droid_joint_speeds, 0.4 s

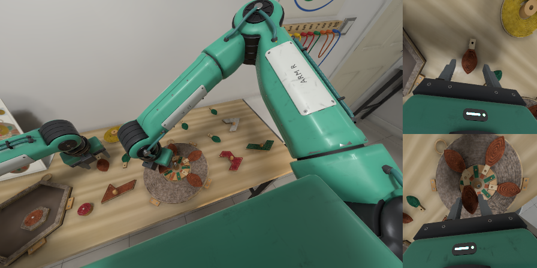R joints 113 5 -113 119 -87 73 146, 413 25 886, 19 -14 -97, -59 -81 0, 40. L joints 89 58 -98 119 71 -81 -92, 540 289 848, 22 10 -97, 41 -91 0, 66. Torso joints 554. Base. Camera 129 -24 1343, 62 -22 -75, -33 -94 0

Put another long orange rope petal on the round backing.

[-0.03, -0.24, 0.00, 0.20, -0.09, -0.05, 0.45, 0.66, 0.00, 0.00, 0.00, 0.00, 0.00, -0.01, 0.00, 0.40, -0.002, 0.000, 0.000, 0.000]
